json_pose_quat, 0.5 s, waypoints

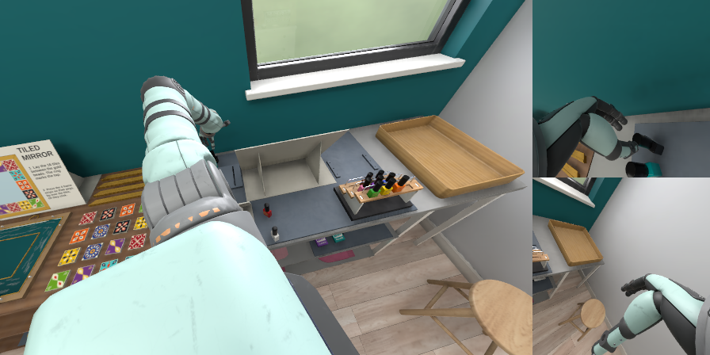R 494 -198 558, 0 0 -100, 100 0 0, 81, tips 13 -10 103, 18 89 104, 3 90 105. L 140 816 118, 0 0 -100, 41 -91 0, 30, tips 13 -18 105, 17 -61 106, 3 -60 106. Base. Head 60 48. Camera 64 71 671, 29 58 -76, 86 -50 -6
{"right": {"position": [0.494, -0.198, 0.558], "rotation": [0.001, 0.707, 0.707, 0.000], "gripper": 0.081, "thumb": [0.013, -0.010, 0.103], "index": [0.018, 0.089, 0.104], "middle": [0.003, 0.090, 0.105]}, "left": {"position": [0.140, 0.816, 0.118], "rotation": [0.002, 0.978, 0.209, -0.001], "gripper": 0.030, "thumb": [0.013, -0.018, 0.105], "index": [0.017, -0.061, 0.106], "middle": [0.003, -0.060, 0.106]}, "base": [0.000, 0.000, 0.000], "head": [1.045, 0.837]}

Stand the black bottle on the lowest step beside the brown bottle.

{"right": {"position": [0.494, -0.199, 0.558]}, "left": {"position": [0.141, 0.812, 0.081], "rotation": [0.000, 0.971, 0.241, -0.001]}, "head": [1.043, 0.836]}
